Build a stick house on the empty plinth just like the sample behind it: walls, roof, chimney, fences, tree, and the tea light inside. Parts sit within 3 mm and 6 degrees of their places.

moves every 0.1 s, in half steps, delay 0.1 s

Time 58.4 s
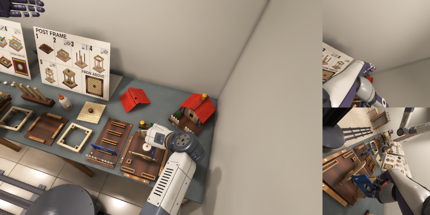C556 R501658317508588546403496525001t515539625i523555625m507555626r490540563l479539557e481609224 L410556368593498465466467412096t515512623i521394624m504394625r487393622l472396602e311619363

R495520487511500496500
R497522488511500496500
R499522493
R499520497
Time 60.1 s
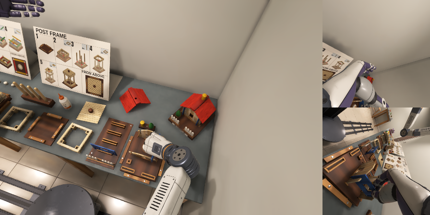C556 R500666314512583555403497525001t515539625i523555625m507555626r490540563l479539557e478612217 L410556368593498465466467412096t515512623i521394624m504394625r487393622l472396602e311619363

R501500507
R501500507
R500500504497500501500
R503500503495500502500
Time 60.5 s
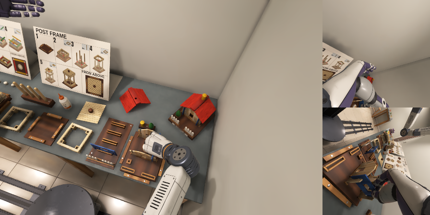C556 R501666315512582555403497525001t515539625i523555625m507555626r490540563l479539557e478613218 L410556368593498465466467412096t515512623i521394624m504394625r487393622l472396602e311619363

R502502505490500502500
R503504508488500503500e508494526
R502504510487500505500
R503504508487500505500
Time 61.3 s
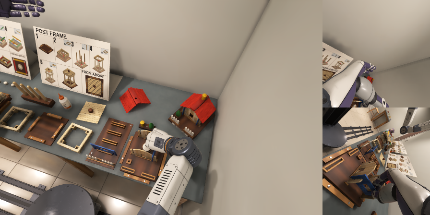C556 R501668317509589546403496525001t515539625i523555625m507555626r490540563l479539557e479612225 L410556369593498465466467412096t515512623i521394624m504394625r487393622l472396602e311619363

hold
hold
hold
R500506500499502497500
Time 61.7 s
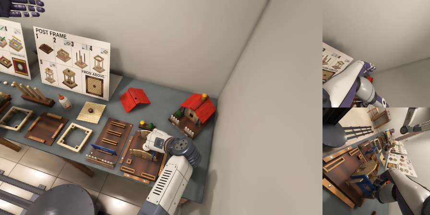C556 R501668317509588546403496525001t515539625i523555625m507555626r490540563l479539557e479613225 L410556368593498465466467412096t515512623i521394624m504394625r487393622l472396602e311619363

R499510502500502496500
R497518501
R498522499
R500522500
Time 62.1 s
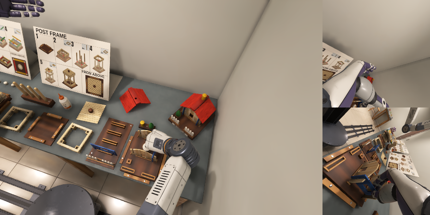C556 R501671317511588546403498526001t515539625i523555625m507555626r490540563l479539557e479613225 L410556368593498465466467412096t515512623i521394624m504394625r487393622l472396602e311619363

R502516501
hold
R500504500
hold
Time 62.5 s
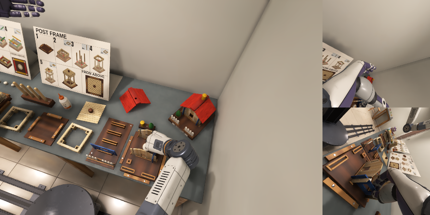C556 R501674317511588546403498526001t514539625i523555625m507555626r490540563l479539557e478615226 L410556368593498465466467412096t515512623i521394624m504394625r487393622l472396602e311619363

hold
hold
Rt501504499i500499500
Rt500501500m500499500
Rt500499500i500501500m500501500
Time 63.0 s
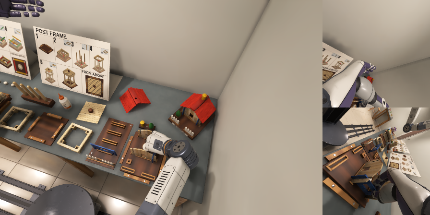C556 R501674317511588546403498526002t514538625i523555626m507555626r490540563l479539557e478615226 L410556368593498465466467412096t515512623i521394624m504394625r487393622l472396602e311619363

Rt500497500i500503500m500503500
Rt500495500i500506500m500506500
R500500500t500493500i500507500m500507500r500500501l500500501
Ri500504500r500500502l500500502
Rt501497499
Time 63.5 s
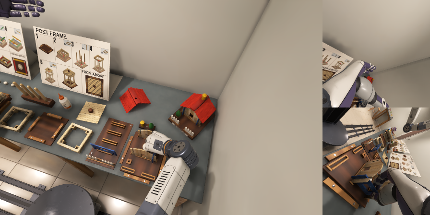C556 R501674317511588546403498526014t514533625i523561625m507561626r490540564l478539558e478615226 L410556368593498465466467412096t515512623i521394624m504394625r487393622l472396602e311619363

Rt501500499r500500502
hold
R500496500m500499499
R500478500
R498458499500504500500t500498500i500501500m500501499
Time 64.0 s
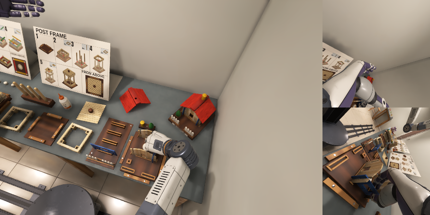C556 R501674317511588546403498526016t515532624i523562625m507562626r490540566l478539559e478615226 L410556368593498465466467412096t515512623i521394624m504394625r487393622l472396602e311619363

R483444499500514500500m500502500
R466444497500526500500
R453460498502536501500
R448478498502540501500e501466436
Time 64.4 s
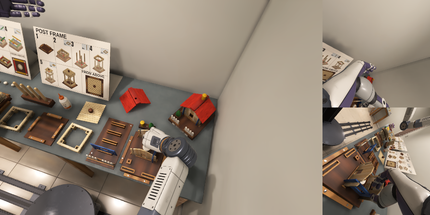C556 R498665317515588544406499534018t515530624i523563625m507563625r490540566l478539559e479611219 L410556369593498464466467412096t515512623i521394624m504394625r487393622l472396602e311619363

R446492497501542503500
R448496498501542503500
R448498498501540503500
R446498497502540501500
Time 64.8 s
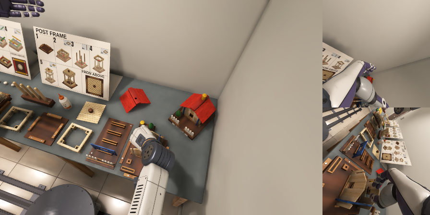C556 R489662316526588539419498559019t515530624i523563625m507564625r490540566l478539559e480604208 L410556368593498464466467412096t515512623i521394624m504394625r487393622l472396602e311619363

R446498497502540501500
R445498499503542503500
R447498500503542503500
R446498502501542503500
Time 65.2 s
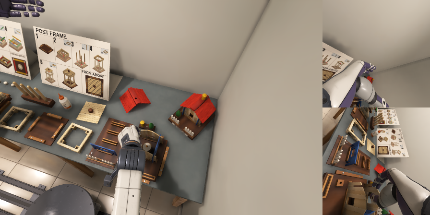C556 R479661315535588531438497578019t515530624i523563625m507564625r490540566l478539559e479600204 L410556368593498464466467412096t515512623i521394624m504394625r487393622l472396602e311619363

R446496502502542501500
R449496501502542501500
R452496500502542501500
R452496500502542501500
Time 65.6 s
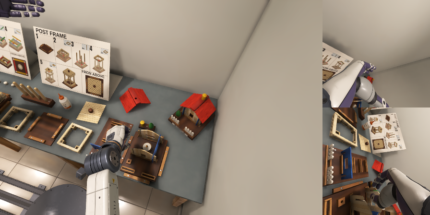C556 R469661315541589522461495592019t515530624i523563625m507564625r490540566l478539559e476608203 L410556368593498464466467412096t515512623i521394624m504394625r487393622l472396602e311619363

R452496500500542500500
R449498501500542500500
R451498501500542500500
R449498501500542500500
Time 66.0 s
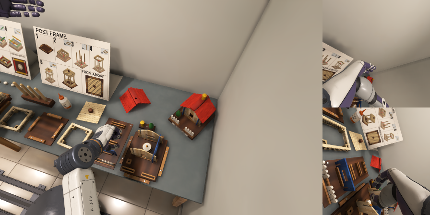C556 R460660314545589510488495599019t515530624i523563625m507564625r490540566l478539559e469623208 L410556368593499465466467412096t515512623i521394624m504394625r487393622l472396602e311619363

R450502499500542500500
R452508500500540500500
R456526499500536500500
R464542501500528500500
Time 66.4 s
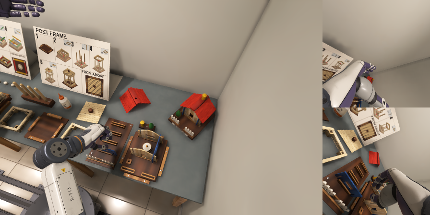C556 R450660314545589498516494599019t515530624i523563625m507564625r490540566l478539559e458638217 L410556368593499465466467412096t515512623i521394624m504394625r487393622l472396602e311619363

R478548501500518500500e467526509
R491542500
R498528499
R500514500
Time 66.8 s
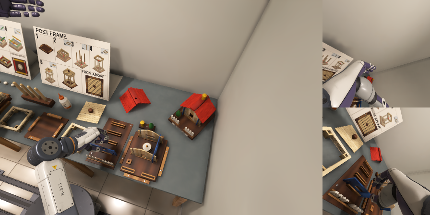C556 R445668314545589492529494595019t515530624i523563625m507564625r490540566l478539559e450645220 L409556368593498465466467412096t515512623i521394624m504394625r487393622l472396602e311619363

hold
hold
hold
hold
R501514498
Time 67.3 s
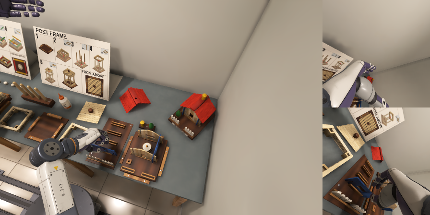C556 R445670314545589492529494595019t515530624i523563625m507564625r490540566l478539559e450645220 L410556368593498465466467412096t515512623i521394624m504394625r487393622l472396602e311619363

R499528497t500505500i500495500m500495500
R499536497
R501530498i500495500
R500518500t500504500i500495500m500495500
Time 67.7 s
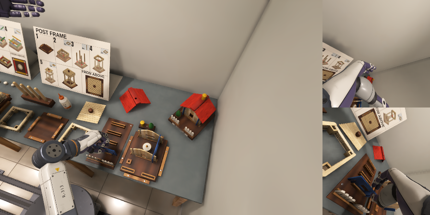C556 R445674313545589492529494595012t515533624i523560626m507560625r490540566l478539559e449645218 L410556368593498465466467412096t515512623i521394624m504394625r487393622l472396602e311619363

Rt500503500i500495500m500495500
Rt500503500i500494500m500495500
Rt500504500i500495500m500495500
Rt500504500i500498499m500496500
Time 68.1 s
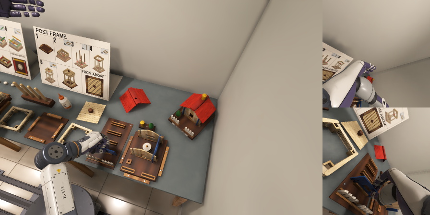C556 R445676313545589492529494595003t515537624i523554626m507555625r490540566l478539559e449645217 L410556368593498465466467412096t515512623i521394624m504394625r487393622l472396602e311619363

Rt500502499i500498499m499499499r500500499
Rr500500498l501500499
Rl501500498
Rr500501498
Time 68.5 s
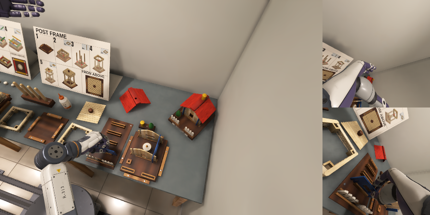C556 R445676313545589492529494595002t515537624i524553626m506554625r490540565l479539559e449645218 L410556368593498465466467412096t515512623i521394624m504394625r487393622l472396602e311619363

hold
hold
R501480498
R503458499500498500500
R508442502500490500500i499497499r500500499
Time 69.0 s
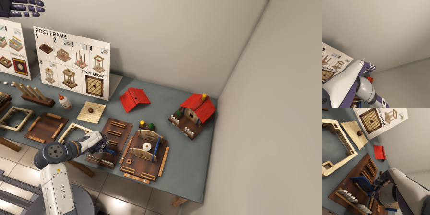C556 R446673313545589493529494596002t515537624i524553626m506554625r490541563l479539557e449645218 L410556368593498465466467412096t515512623i521394624m504394625r487393622l472396602e311619363

R514440504500480500500
R523450506500470500500
R529462505500464500500
R531472505500460500500
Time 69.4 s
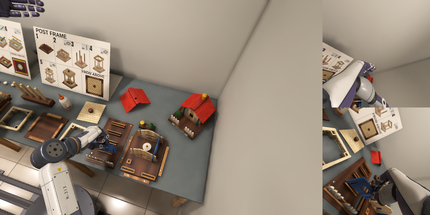C556 R448664314546589499515494599001t515537624i524552626m506554625r490541563l479539557e455640217 L410556368593498465466467412096t515512623i521394624m504394625r487393622l472396602e311619363

R531478505500460500500
R532482508500460500500
R532484506500460500500
R532484506500460500500
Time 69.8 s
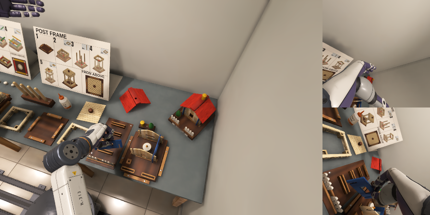C556 R454660316545589511488494599001t515537624i524552626m506554625r490541563l479539557e466628212 L410556368593498465466467412096t515512623i521394624m504394625r487393622l472396602e311619363

R531486505502460501500
R532486506501460503500
R532486506499460502500
R532484506500460500500
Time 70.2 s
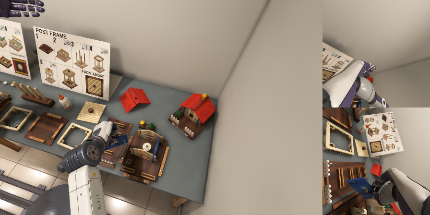C556 R460657318540589522462494592001t515537624i524552626m506554625r490541563l479539557e474615207 L410556368593498465466467412096t515512623i521394624m504394625r487393622l472396602e311619363

R532484506500460500500
R534484507500460500500
R534484507499460502500
R534484507499460502500
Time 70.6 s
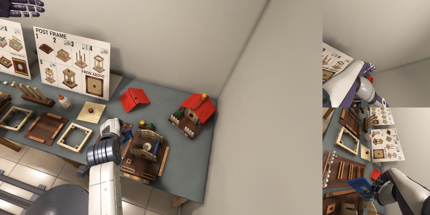C556 R466654319533589532439495579001t515537624i524552626m506554625r490541563l479539557e479603206 L410556368593498465466467412096t515512623i521394624m504394625r487393622l472396602e311619363

R532484508502460501500
R532484508502460501500
R532486508500460500500
R532486508500460500500
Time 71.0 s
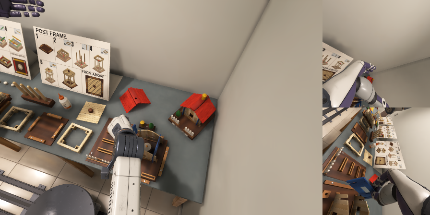C556 R472651321523589539421494561001t515537624i524552626m506554625r490541563l479539557e481600208 L410556368593498465466467412096t515512623i521394624m504394625r487393622l472396602e311619363

R531490510500460500500
R531500510500462500500
R529510509500464500500
R520522505500474500500
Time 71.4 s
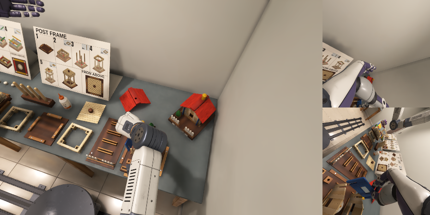C556 R478650323512589544408494538001t515537624i524552626m506554625r490541563l479539557e482604215 L410556368594499465466467412096t515512623i521394624m504394625r487393622l472396602e311619363

R512528503500486500500
R504522500500494500500
R501512498
R500504500498500499500e504494502
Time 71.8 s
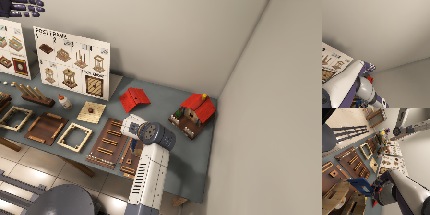C556 R480654323507589546404493529001t515537624i524552625m506554625r490541563l479539557e481608220 L410556368593498465466467412096t515512623i521394624m504394625r487393622l472396602e311619363

hold
hold
hold
hold
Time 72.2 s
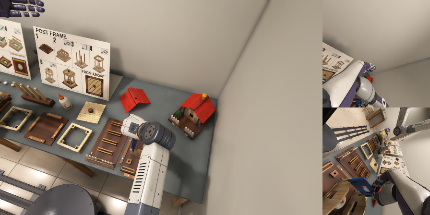C556 R480654324508589545405494529001t515537624i524552625m506554625r490541563l479539557e481607220 L410556369593498465466467412096t515512623i521394624m504394625r487393622l472396602e311619363

R499502497506504501500
R498502499511508501500
R498502499513510501500
R498502499513510501500
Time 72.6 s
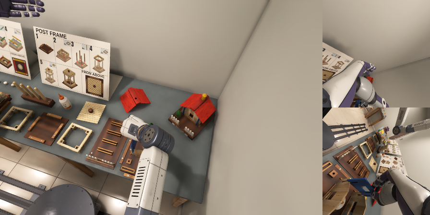C556 R480654324509587548406492532001t515537624i524552625m506554625r490541563l479539557e481607218 L410556368593498464466467412096t515512623i521394624m504394625r487393622l472396602e311619363

R498508499
R500514500504504500500
R499516502
R500514500
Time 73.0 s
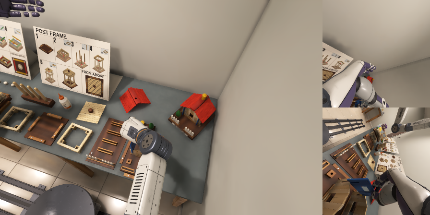C556 R480656324511585552407490535001t515537624i524552625m506553625r490541563l479539557e480607215 L410556368593498465466467412096t515512623i521394624m504394625r487393622l472396602e311619363

hold
hold
hold
R499502497509500500500
R500506496516502499500
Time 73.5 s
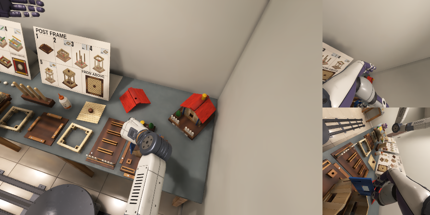C556 R480657324511585552407490535001t515537624i524552625m506553625r490541563l479539557e480608215 L410556368593498465466467412096t515512623i521394624m504394625r487393622l472396602e311619363

R501508494521504497500
R501506494523504498500t501502499
R498506495523502498500
R498508495523502498500t501502500
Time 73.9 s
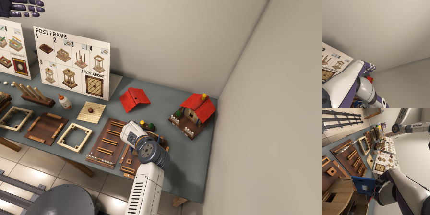C556 R480658323513577562408487536001t515537624i524552625m506553625r490541563l479539557e478609210 L410556368593498464466467412096t515512623i521394624m504394625r487393622l472396602e311619363

R498516495519502498500
R498522495514502498500
R499522497
R500520500
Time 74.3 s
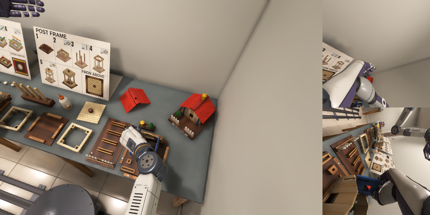C556 R479660322515569571408484535001t515537624i524552625m506553625r490541563l479539557e475612206 L410556368593498464466467412096t515512623i521394624m504394625r487393622l472396602e311619363

R502514501
hold
hold
hold
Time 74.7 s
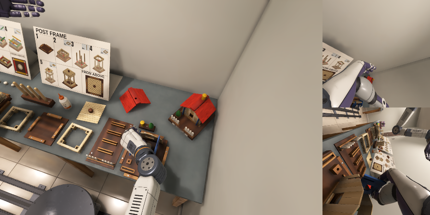C556 R479663322515568572408483535001t515537624i524552625m506553625r490541563l479539557e474614206 L410556369593498465466467412096t515512623i521394624m504394625r487393622l472396602e311619363

hold
R500494500t501504499m500498500l500500499
R498486499t501505498i499498499r500500499
R498478499r500500498l500501498
R497474501t501504499i499497499
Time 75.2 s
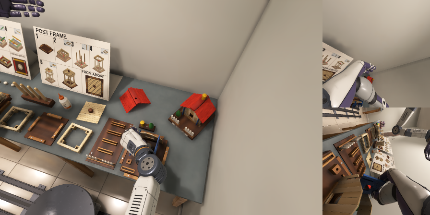C556 R479662322515568572408483535000t515538624i524553626m506552625r490541562l479539556e475613206 L410556368593498465466467412096t515512623i521394624m504394625r487393622l472396602e311619363

R499468502e509476495
R499464502503500499500i500496499
R498466499509500495500
R496472498518500495500
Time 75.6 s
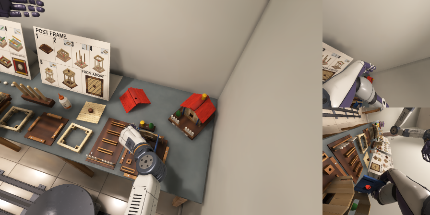C556 R479656323515567572408484535000t515538624i524553626m506551625r490541561l479540555e476609205 L410556368593498465466467412096t515512623i521394624m504394625r487393622l472396602e311619363

R497476497526500492500
R499480497531498490500
R499484497533498491500
R499486497531500490500e459554483
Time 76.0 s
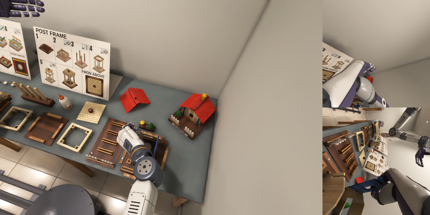C556 R479650322518553583407483531000t515539624i524552626m506551625r490541561l479540555e472613200 L410556368593498464466467412096t515512623i521394624m504394625r487393622l472396602e311619363

R499490497523502493500e461552489
R499494497516500494500e468544494
R500498500508500497500
Re486520502
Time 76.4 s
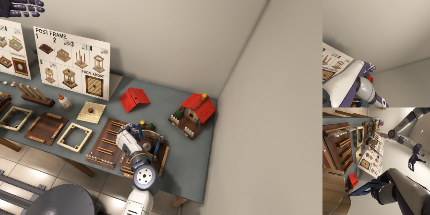C556 R479648322520539590406483529000t515539624i524552626m506551625r490541561l479540555e466621198 L410556368593498465466467412096t515512623i521394624m504394625r487393622l472396602e311619363

hold
R500500500
hold
hold
hold
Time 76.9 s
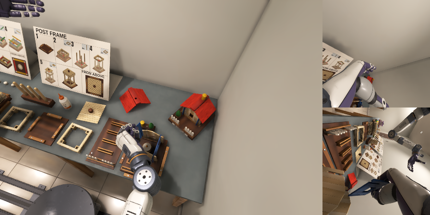C556 R479648322521539590406483529000t515539624i524552626m506551625r490541561l479540555e465623198 L410556368593498465466467412096t515512623i521394624m504394625r487393622l472396602e311619363

R497498501494502504500
R494494504486504507500
R490492507478506510500
R488490508471508511500
R486490507467508513500
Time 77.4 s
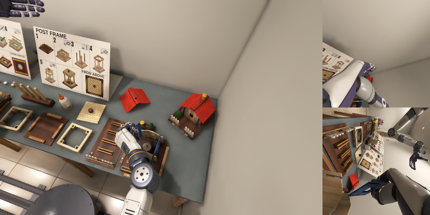C556 R478648323521547586407482533000t515539624i524552626m506551625r490541561l479540555e468618198 L410556368593498465466467412096t515512623i521394624m504394625r487393622l472396602e311619363

R486488507465510514500
R485490508464510516500
R487490509464510516500
R485492508466512517500
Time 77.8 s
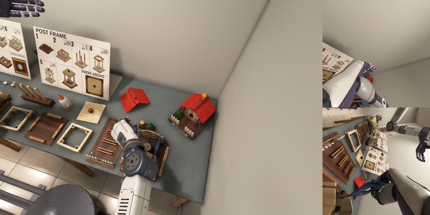C556 R475647324521567571411482543000t515539624i524552626m506551625r490541561l479540555e476607202 L410556368593498465466467412096t515512623i521394624m504394625r487393622l472396602e311619363

R485492508466516517500e521478532
R485496508468522516500e518482528
R484498510474528514500
R482502509482534509500
